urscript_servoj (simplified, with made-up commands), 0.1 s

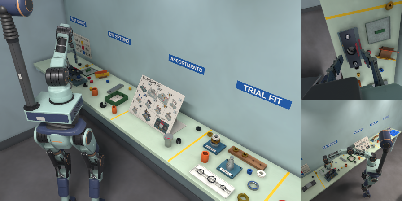R joints -10 60 15 49 -14 72 -33, 676 187 169, 0 0 -100, 82 -58 0, 70. Torso joints 420. Base. Camera -1285 -702 1089, 84 10 -53, 11 -99 0
servoj([-0.1725, 1.0554, 0.2685, 0.8479, -0.2424, 1.2584, -0.5708])
rq_move(125)
set_torso([0.420])
set_base([0.000, 0.000, 0.0000])

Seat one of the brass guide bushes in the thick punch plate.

servoj([-0.1710, 1.0524, 0.2690, 0.8522, -0.2420, 1.2562, -0.5711])
set_base([0.000, -0.001, 0.0000])
